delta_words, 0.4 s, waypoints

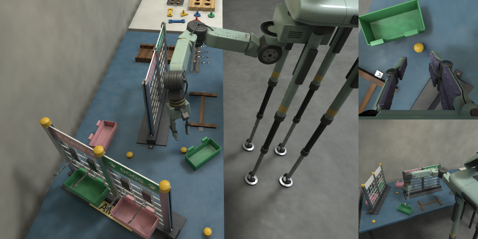R 8 829 658, 11 97 -24, -92 1 -40, 44. Base. Camera 931, 0 75 66, 100 0 0

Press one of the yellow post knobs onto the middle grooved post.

R right 3 down 22 near 9 tipaway 0
